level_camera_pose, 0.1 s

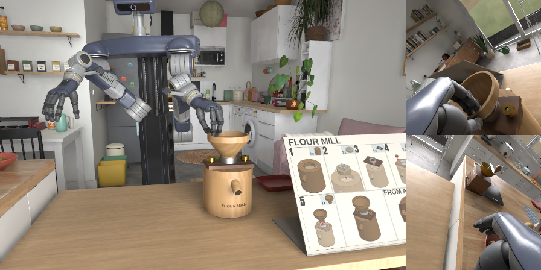R -483 106 987, -1 100 -4, -18 -4 -98, 96, tips 15 -12 123, 21 106 124, 4 106 125, -13 107 122, -28 104 102. L 33 153 925, 22 96 -19, -72 29 63, 2, tips 15 -38 124, 24 -55 126, 6 -55 126, -10 -40 65, -22 -39 59. Base. Camera 401, 0 17 99, 100 0 0
R379527497499600496482496402096t500500500i500500500m500500500r500500500l500500500 L508538481522596481428529563002t500500500i500500500m500500500r500500500l500500500 B500500500

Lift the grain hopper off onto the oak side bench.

R379527497498600496482496402096 L508538481522596481428529563000t501486495i499505498m500506496r500500498l501500498
